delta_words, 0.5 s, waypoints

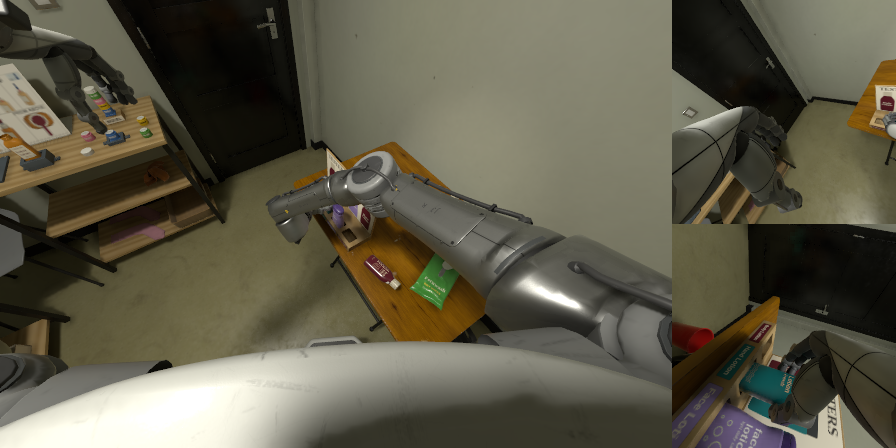R -35 679 554, 78 40 49, -53 0 85, 49, tips 13 16 134, 25 81 136, 7 82 136, -11 82 132. L -418 238 410, 0 100 0, 7 0 -100, 80, tips 11 -3 134, 25 -99 136, 6 -99 135, -11 -98 131. Base. Camera 768, 0 84 55, 100 0 0

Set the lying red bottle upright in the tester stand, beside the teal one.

R down 1 tipleft 1 open 8t500498500i500506500m500506500r500506500 L right 0 close 10t500496500i500505500m500505500r500503500 B500500500
